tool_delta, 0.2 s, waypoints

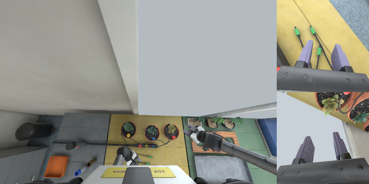R 357 721 -12, -27 91 32, -76 0 -64, 44. L -11 919 -264, 60 58 -55, -67 0 -74, 44. Base. Head 0 69. Camera 1022, 0 93 36, 100 0 0

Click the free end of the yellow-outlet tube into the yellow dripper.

R500500500 L479500518502499499475 B500500500
